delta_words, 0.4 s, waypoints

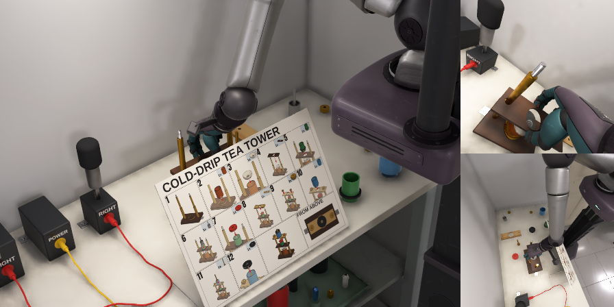R -103 1025 1383, 0 100 0, -61 0 79, 51, tips 15 12 124, 23 79 125, 7 79 125, -10 43 56, -22 42 51. Base. Camera 1170, -3 59 81, 100 5 0

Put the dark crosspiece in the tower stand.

R right 1 down 7 tipaway 0 close 15t503523496i499488498m499488497r500500500l501499500 B500500500
